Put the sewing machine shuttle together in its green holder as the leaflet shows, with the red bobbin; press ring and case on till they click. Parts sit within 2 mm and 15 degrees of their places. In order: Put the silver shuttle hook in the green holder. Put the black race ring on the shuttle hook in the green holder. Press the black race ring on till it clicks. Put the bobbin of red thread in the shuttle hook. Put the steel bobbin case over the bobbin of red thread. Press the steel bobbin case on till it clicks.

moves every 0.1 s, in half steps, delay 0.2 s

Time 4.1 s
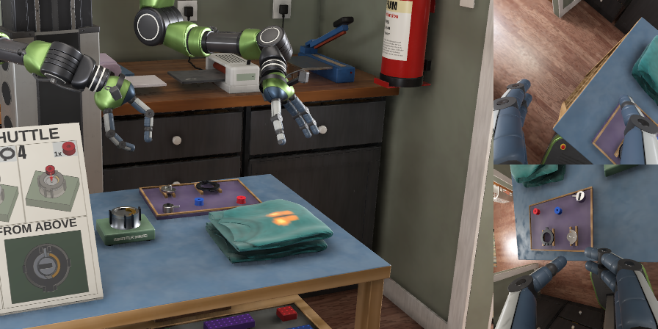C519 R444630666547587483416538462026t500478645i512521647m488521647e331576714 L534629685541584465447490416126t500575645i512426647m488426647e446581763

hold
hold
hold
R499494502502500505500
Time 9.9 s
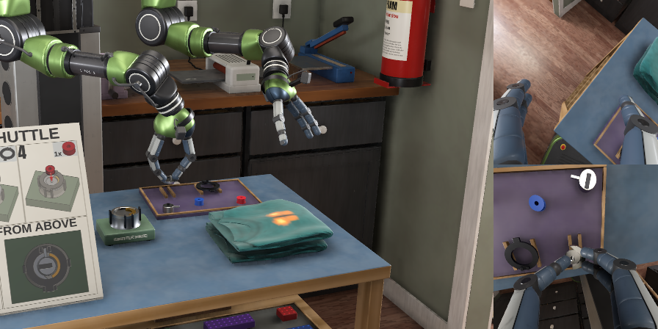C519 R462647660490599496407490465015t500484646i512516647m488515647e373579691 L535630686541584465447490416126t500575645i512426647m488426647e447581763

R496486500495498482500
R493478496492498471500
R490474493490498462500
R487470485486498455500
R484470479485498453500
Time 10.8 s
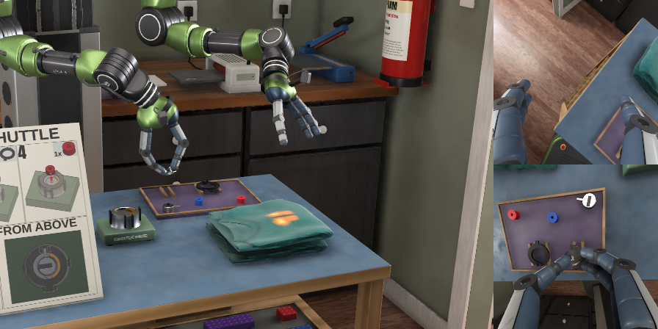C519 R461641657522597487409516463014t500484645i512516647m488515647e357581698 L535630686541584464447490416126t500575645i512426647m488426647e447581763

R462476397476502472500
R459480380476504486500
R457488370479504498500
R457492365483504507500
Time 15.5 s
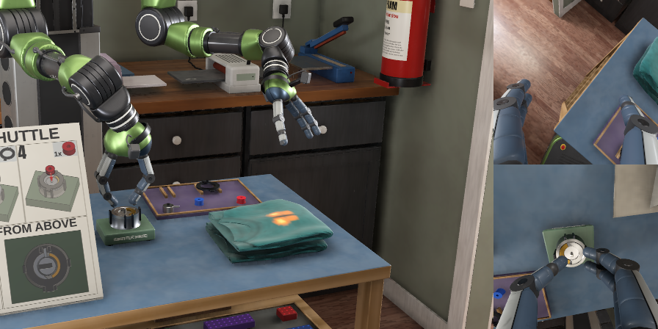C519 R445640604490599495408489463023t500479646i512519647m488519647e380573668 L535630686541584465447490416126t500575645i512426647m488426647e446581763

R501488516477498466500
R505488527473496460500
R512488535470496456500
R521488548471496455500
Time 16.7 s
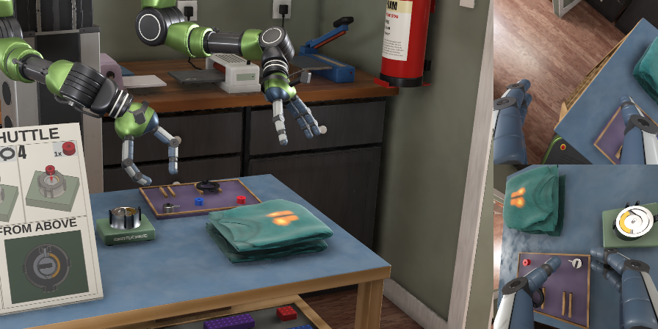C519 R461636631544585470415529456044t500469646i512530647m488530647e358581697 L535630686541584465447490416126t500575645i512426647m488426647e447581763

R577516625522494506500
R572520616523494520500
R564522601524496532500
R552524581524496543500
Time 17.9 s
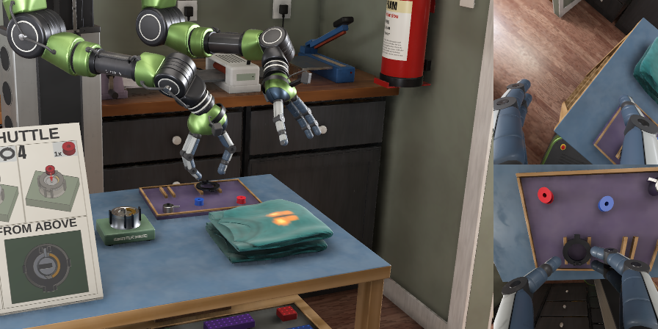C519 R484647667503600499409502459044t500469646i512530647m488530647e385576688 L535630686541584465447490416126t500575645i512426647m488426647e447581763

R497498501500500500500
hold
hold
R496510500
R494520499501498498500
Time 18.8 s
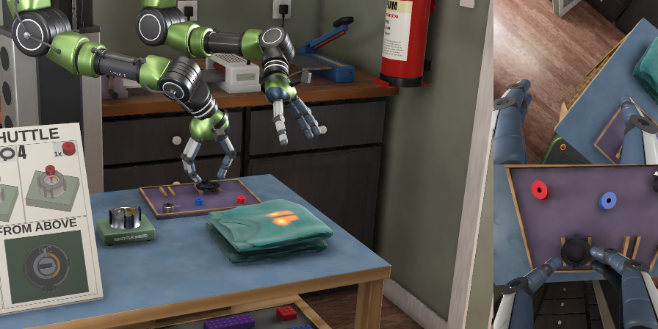C519 R484650667500600500409500459044t500469646i512530647m488530647e388575687 L535630686541584465447490416126t500575645i512426647m488426647e447581763

R497508501
hold
hold
hold
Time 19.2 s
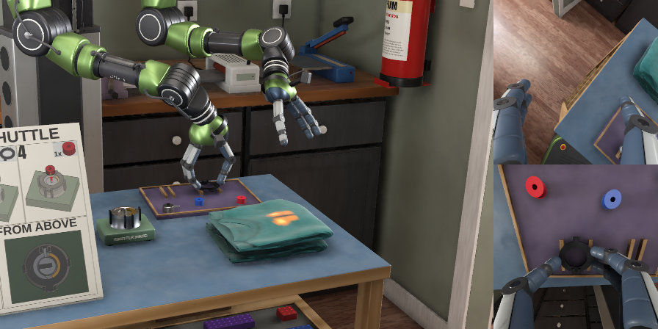C519 R484653667500600500409500458043t500469646i512530647m488530647e388575687 L535630686541584465447490416126t500575645i512426647m488426647e447581763

Rm500495500
Rt500501500
Ri500499500m500499500
Rt500505499i500496499m500499499
Rt500507498i500495499m500498499
Rm500496499
R497496501
R497494501i500496500
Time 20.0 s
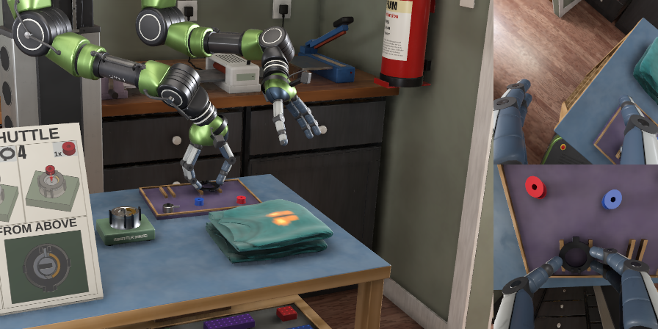C519 R484653667501600500409500458039t500472645i512528646m488529646e388575687 L535630686541584465447490416126t500575645i512426647m488426647e447581763

R497486501t500503500m500497500
R497480501
R497472501i500497499
R497470501
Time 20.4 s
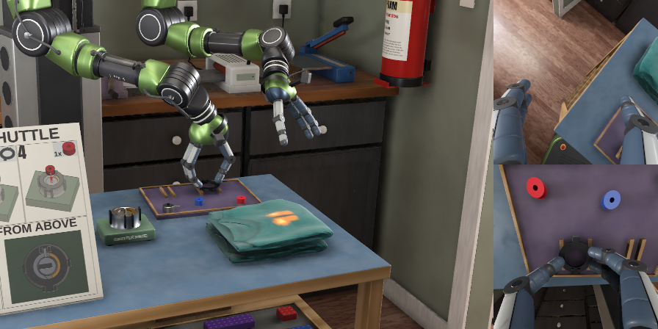C519 R484652667500600500409500458035t500475644i512527647m488526646e388575687 L535630686541584465447490416126t500575645i512426647m488426647e447581763

R497472501
R497482501
hold
hold
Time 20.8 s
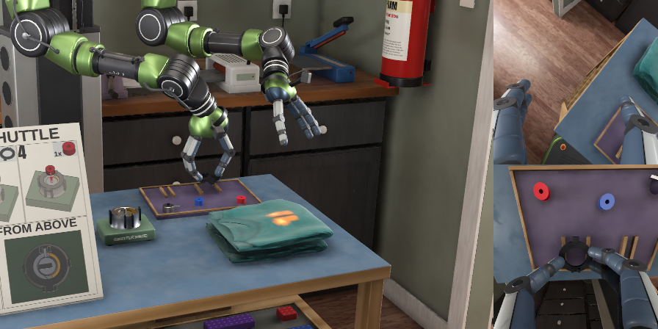C519 R484648667501600500409501458034t500475645i512527646m488526646e387575688 L535630686541584464447490416126t500575645i512426647m488426647e447581763

hold
R498490499499500493500
R496484498496498485500
R489474495492498471500
R483468489488498461500
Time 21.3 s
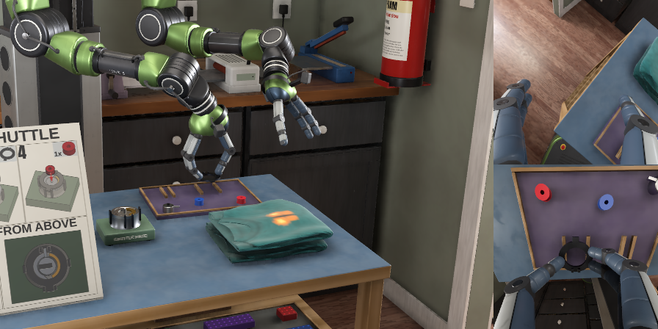C519 R484647667501600500409501458034t500475645i512527646m488526646e387576688 L535630686541584465447490416126t500575645i512426647m488426647e447581763

R477464480486500455500
R471464468485500453500
R463464453481500453500
R453466437477500455500
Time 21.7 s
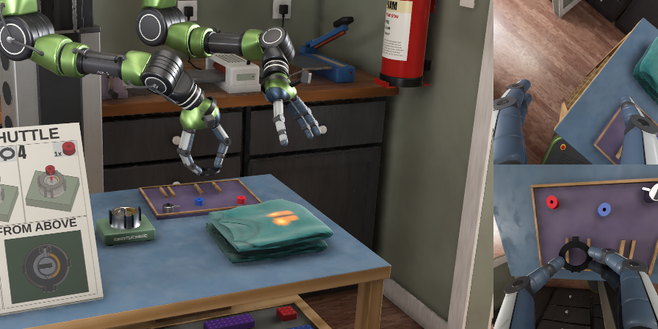C519 R482643666519598495411515457034t500475645i512527646m488526646e376579691 L535630686541584464447490416126t500575645i512426647m488426647e447581763

R443468416476502462500
R434470398475502470500
R427476386477502484500
R425482381478504496500
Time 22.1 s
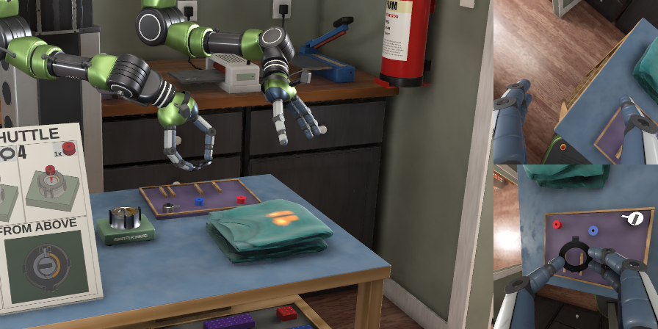C519 R477637656542589485417532454034t500475645i512527646m488526646e362581695 L535630686541584464447490416126t500575645i512426647m488426647e447581763

R424488378480504504500
R424494378482504509500
R425498376488504516500
R426502379494504526500
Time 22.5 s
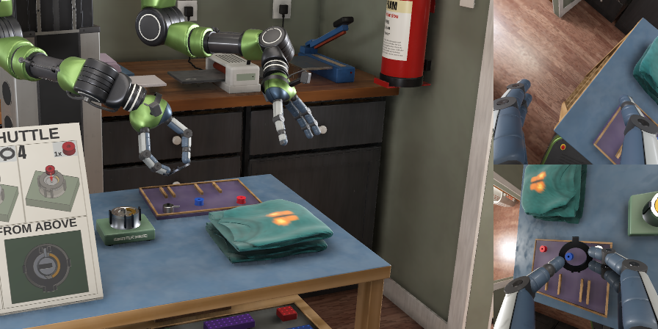C519 R465634637548584474418531451034t500475645i512527646m488526646e358581697 L535630686541584464447490416126t500575645i512426647m488426647e447581763

R434504390506504534500
R443508403515504541500
R456508422524502543500
R466508439528502543500
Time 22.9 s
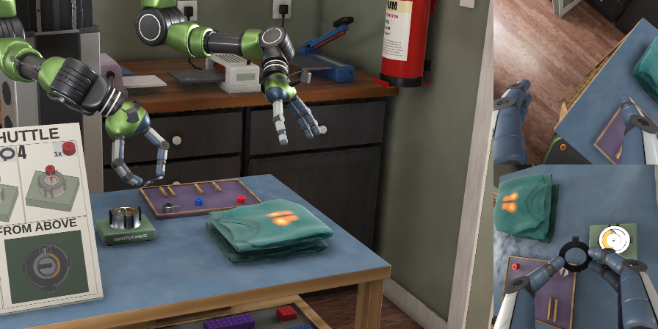C519 R454634618538587470415520451034t500475645i512527646m488526646e362581692 L535630686541584464447490416126t500575645i512426647m488426647e447581763

R476508455531500542500
R485508468532500540500
R490508479528500534500
R494506490523500527500
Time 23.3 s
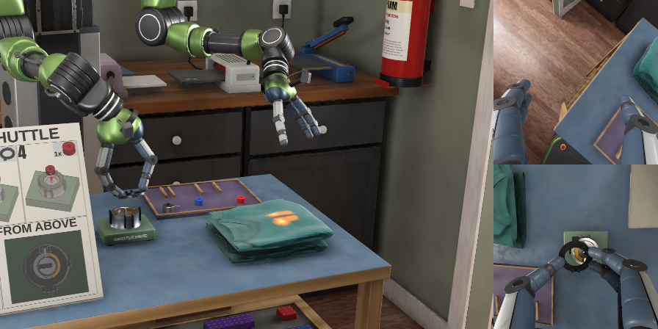C519 R447636607516597482411507454034t500475645i512527646m488526646e371578678 L535630686541584465447490416126t500575645i512426647m488426647e447581763

R497502496
R497498501507500508500
R499498502
hold
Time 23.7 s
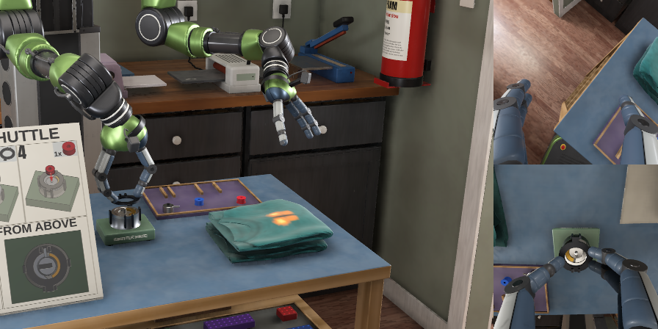C519 R446638604500600496411498454034t500475645i512526646m488526646e379573668 L535630686541584465447490416126t500575645i512426647m488426647e446581763

hold
hold
hold
hold
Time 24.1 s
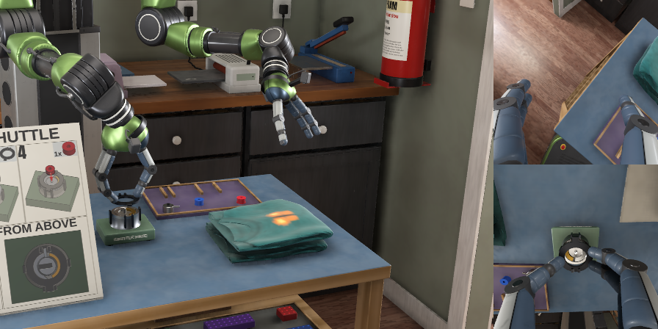C519 R446638604499600497411498454034t500475645i512526646m488526646e380573667 L535630686541584465447490416126t500575645i512426647m488426647e446581763

R497506501503498499500
R496512500507498499500
R496516498
R496516498504500500500
R498512499
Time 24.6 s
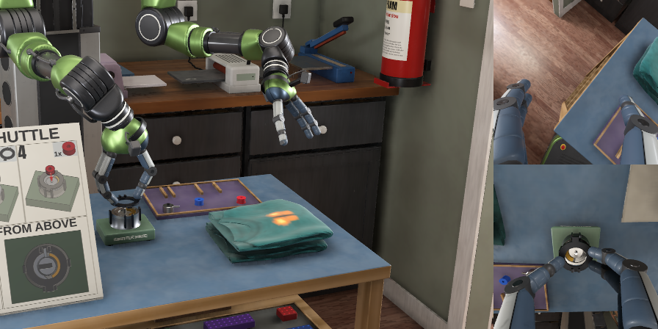C519 R446639604499600499411499454034t500475645i512526646m488526646e380573667 L535630686541584465447490416126t500575645i512426647m488426647e446581763

R497510501
hold
hold
hold
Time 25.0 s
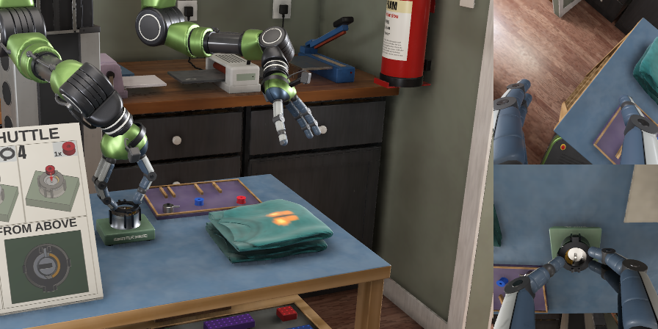C519 R446641604499600501411499454034t500475645i512526646m488526646e380572665 L535630686541584465447490416126t500575645i512426647m488426647e446581763

R499498502
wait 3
R499500502
R498502504502500501500
R498504504
R499504502
hold
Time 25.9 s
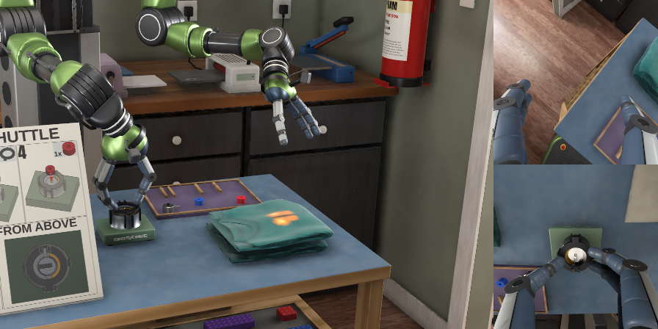C519 R446642604499600501411499454034t500475645i512526646m488526646e381572665 L535630686541584465447490416126t500575645i512426647m488426647e446581763

hold
R497500501
hold
hold
Rt500502500i500498500
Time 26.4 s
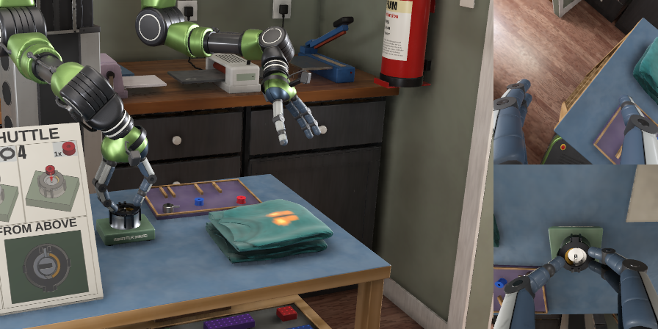C519 R446643604499600501411500454034t500475645i512527646m488526646e381571664 L535630686541584465447490416126t500575645i512426647m488426647e446581763

Rt500499500i500499500m500499500
R499498502t500497500i500501500m500502500
R499494502t500496500i500502500
R499490502t500495501
R499486502t500497501
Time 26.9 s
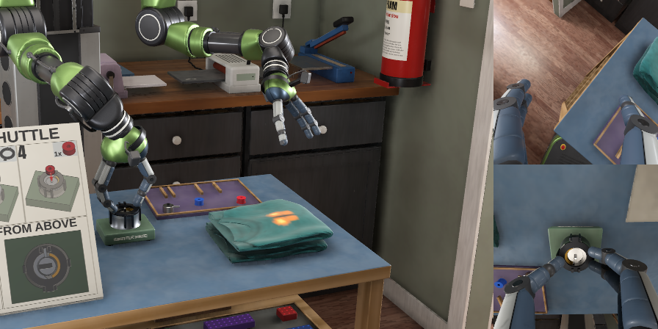C519 R446643604499600501411500454035t500474645i512526646m488526646e381572664 L535630686541584465447490416126t500575645i512426647m488426647e446581763

R499488502
hold
hold
hold
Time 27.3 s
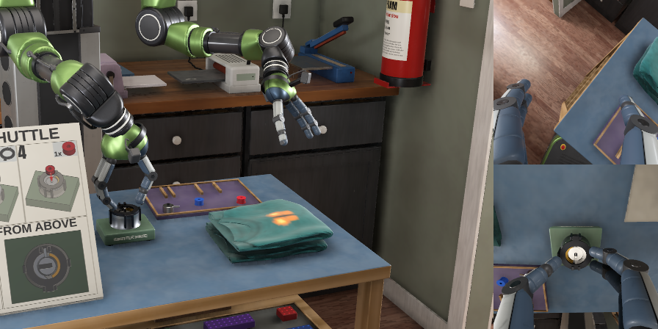C519 R446641604499600501411499454041t500470646i512528646m488528646e381572665 L535630686541584465447490416126t500575645i512426647m488426647e446581763

Rt500504500i500496500m500496500
Rt500512500i500489500m500489500
R498500504499500497500t500508498i500494499m500494499
Rt500502500i500498500m500498500
Rt500502500i500498500m500498500
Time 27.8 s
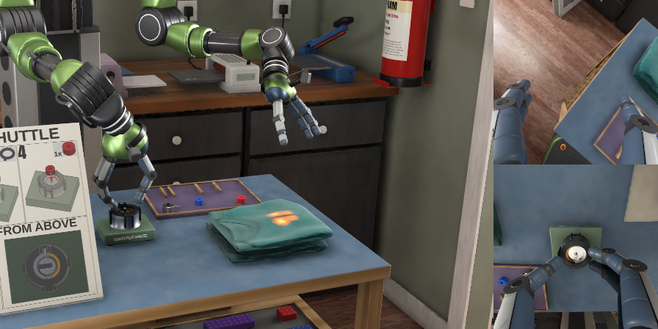C519 R446641604499600501411499454034t500474646i512525646m488525646e381572665 L535630686541584465447490416126t500575645i512426647m488426647e446581763

R497500501498500499500t500512497i500491498m500491498
R499500502t500502500i500498500m500498500
R499502502498500499500t500505498i500496499m500496499
R499504502t500513495i500490497m500490497
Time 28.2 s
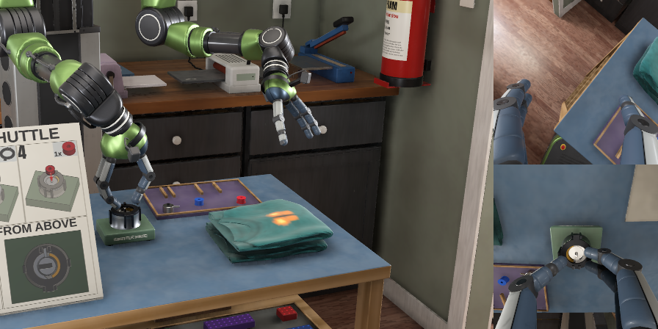C519 R446641604500600501411500454021t500481645i512519646m488519646e380572665 L535630686541584465447490416126t500575645i512426647m488426647e446581763

R499506502t500502500i500499500m500499500
R497508501t500506498i500495499m500495499
R497508501t500491504i500505503m500505503
Ri500504502
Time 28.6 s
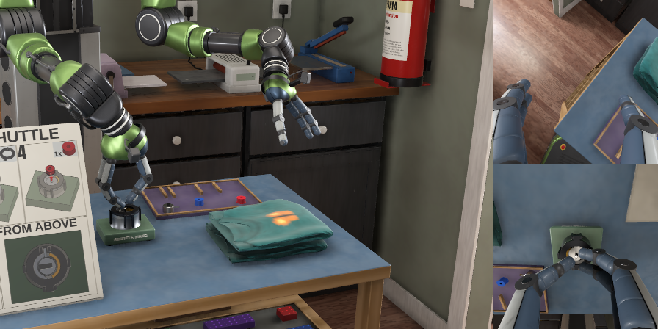C519 R446642605500600500411500454003t500491641i512512644m488511644e380572666 L535630686541584465447490416126t500575645i512426647m488426647e446581763

hold
R499496502t500496501i500504501m500504501
R498490504t500496501
R498482504t500496501i500503501
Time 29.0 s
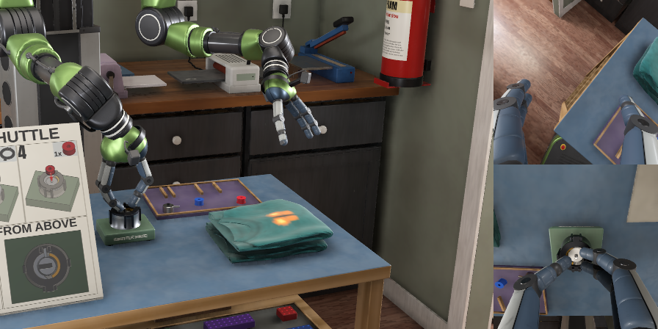C519 R446643604500600500411500454012t500485644i512515646m488514646e380572665 L535630686541584465447490416126t500575645i512426647m488426647e446581763

R499476502i500501500
R499478502t500500501
Rt500501500i500499500m500499500
Rt500501500
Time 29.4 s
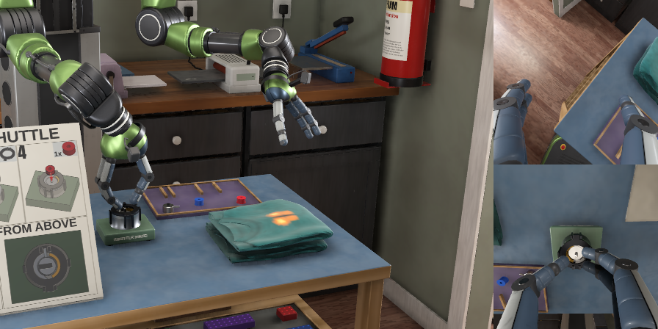C519 R446641605500600500411500453019t500481645i512518647m488517647e380572666 L535630686541584465447490416126t500575645i512426647m488426647e446581763

hold
hold
R498500499
R498504499
R498506499
